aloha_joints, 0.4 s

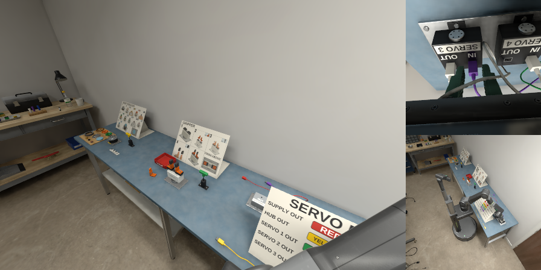R joints 44 53 76 36 35 -70, 522 -412 76, 49 0 -87, 1 100 1, 28. Torso joints 538. Base. Camera -94 50 755, 71 50 -50, 58 -82 0
[0.765, 0.925, 1.322, 0.631, 0.610, -1.229, 0.25, 0.538, 0.000, 0.000, 0.000]

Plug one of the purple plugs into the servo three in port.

[0.851, 0.865, 1.317, 0.694, 0.800, -1.070, 0.28, 0.538, 0.000, 0.000, 0.000]
